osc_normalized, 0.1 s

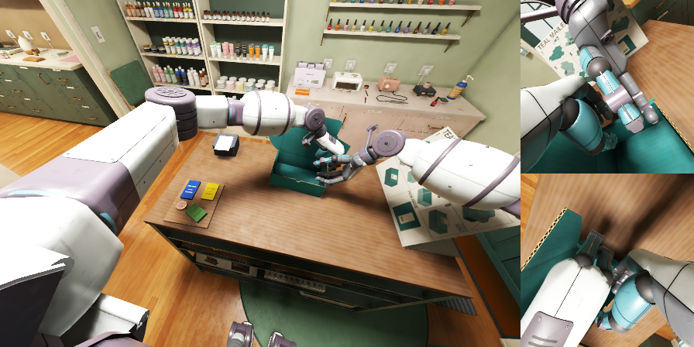R 638 -97 138, 2 93 -36, -1 -36 -93, 49, tips 22 24 153, 30 92 154, 6 95 155. L 706 -128 102, 8 0 -100, -3 100 0, 28, tips 21 -34 153, 30 -82 155, 6 -82 154. Base. Head 14 49. Camera 110 20 660, 64 16 -75, 25 -97 0

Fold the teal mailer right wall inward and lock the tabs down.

[-0.016, -0.064, 0.050, -0.091, -0.048, 0.132, 0.48, 0.003, 0.065, -0.016, -0.003, -0.042, -0.009, 0.001, -0.030, -0.010, 0.017, 0.046, 0.068, 0.002, -0.013, 0.015, 0.44, -0.001, 0.009, 0.000, 0.000, -0.010, 0.000, 0.000, -0.010, 0.000, 0.000, 0.000, 0.000, 0.000, 0.000]
